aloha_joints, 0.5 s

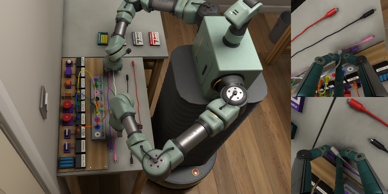R joints 76 36 -101 106 -149 112 126, 451 -231 24, 1 -30 -95, -4 95 -30, 22, tips 0 -37 146, 9 5 146, -9 5 147. L joints 76 38 -90 112 -137 104 133, 445 158 74, 0 0 -100, -1 100 0, 1, tips 0 11 147, 5 -5 145, -4 -5 145. Torso joints 390. Base. Camera 534 718 1297, -16 -51 -85, -99 10 12
[1.322, 0.657, -1.573, 1.952, -2.390, 1.817, 2.318, 0.00, 0.000, 0.011, 0.147, 0.005, -0.005, 0.145, -0.004, -0.005, 0.145, 1.325, 0.626, -1.766, 1.852, -2.598, 1.953, 2.192, 0.16, 0.000, -0.037, 0.146, 0.009, 0.005, 0.146, -0.009, 0.005, 0.147, 0.390, 0.000, 0.000, 0.000]

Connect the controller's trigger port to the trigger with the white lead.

[1.325, 0.657, -1.573, 1.955, -2.389, 1.820, 2.320, 0.00, 0.000, -0.003, 0.139, -0.008, 0.004, 0.136, 0.009, 0.005, 0.136, 1.475, 0.313, -2.129, 1.714, -2.583, 2.121, 2.309, 0.16, 0.000, -0.037, 0.146, 0.009, 0.005, 0.146, -0.009, 0.005, 0.146, 0.389, 0.000, 0.000, 0.000]
